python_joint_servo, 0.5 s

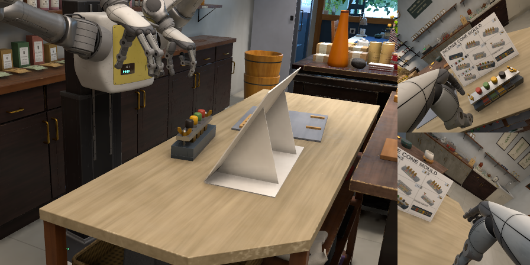R joints 92 103 -74 98 -81 67 -162, 560 -451 1144, 0 0 -100, 100 0 0, 104, tips 9 -10 133, 25 112 135, 6 113 135, -11 113 131. L joints 131 31 -88 141 94 -86 153, 389 -59 1059, 1 -1 -100, -95 -32 -1, 30, tips 13 -19 134, 16 -83 135, 7 -47 80, -11 -43 71. Torso joints 649. Base. Camera 1300 -1254 1337, -54 78 -31, 81 58 4
right.servo_j([1.599, 1.795, -1.297, 1.708, -1.417, 1.174, -2.831])
right.gripper.move(0.104)
right.move_thumb(0.009, -0.010, 0.133)
right.move_index(0.025, 0.112, 0.135)
right.move_middle(0.006, 0.113, 0.135)
right.move_ring(-0.011, 0.113, 0.131)
left.servo_j([2.289, 0.538, -1.527, 2.454, 1.647, -1.495, 2.664])
left.gripper.move(0.030)
left.move_thumb(0.013, -0.019, 0.134)
left.move_index(0.016, -0.083, 0.135)
left.move_middle(0.007, -0.047, 0.080)
left.move_ring(-0.011, -0.043, 0.071)
torso.move(0.649)
base.move(0.000, 0.000, 0.000)

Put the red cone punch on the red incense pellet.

right.servo_j([1.599, 1.793, -1.297, 1.707, -1.419, 1.173, -2.829])
right.move_middle(0.007, 0.113, 0.135)
left.servo_j([2.356, 0.498, -1.458, 2.516, 1.754, -1.480, 2.765])
left.move_thumb(0.014, -0.019, 0.134)
left.move_middle(0.007, -0.047, 0.079)
